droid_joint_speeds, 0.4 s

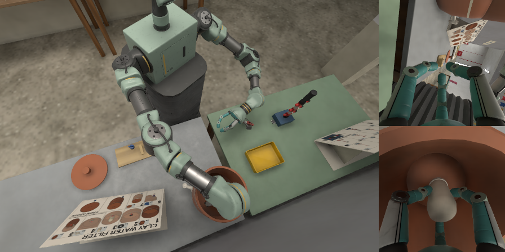R joints 102 23 -101 35 -114 121 66, 649 -283 270, -7 11 -99, 9 99 10, 45, tips 0 -30 146, 20 16 145, -34 11 146. L joints 49 36 -63 94 -75 61 -48, 461 -6 127, -13 -93 -34, 60 -35 72, 19, tips 0 18 146, 16 -9 147, -15 -9 146. Torso joints 327. Base. Camera 577 -395 1008, -26 29 -92, 70 72 3

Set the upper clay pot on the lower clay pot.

[-0.03, -0.03, -0.01, -0.06, 0.00, 0.00, -0.03, 0.68, 0.000, -0.088, 0.044, 0.088, 0.064, 0.070, -0.119, 0.049, 0.069, 0.00, -0.01, 0.00, -0.01, 0.00, 0.01, -0.01, 0.86, 0.000, 0.000, 0.000, 0.000, 0.000, 0.000, 0.000, 0.000, 0.000, 0.000, 0.000, 0.000, 0.000]
